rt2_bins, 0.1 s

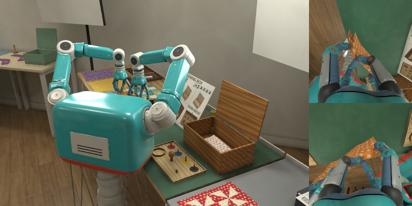R 385 -11 204, 0 0 -100, -99 14 0, 0, tips 0 -3 121, 49 0 127, 0 10 120, -76 0 122. L 434 132 204, 0 0 -100, 99 -14 0, 0, tips 0 -2 121, 38 0 124, 0 -15 121, -75 0 122. Base. Camera -990 -676 825, 84 35 -40, 37 -93 -3

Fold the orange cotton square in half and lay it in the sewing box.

0 128 128 128 128 128 128 255 128 128 128 126 128 128 128 128 128 128 128 128 128 128 128 128 128 128 255 128 128 128 128 128 128 128 128 128 128 128 128 127 129 122
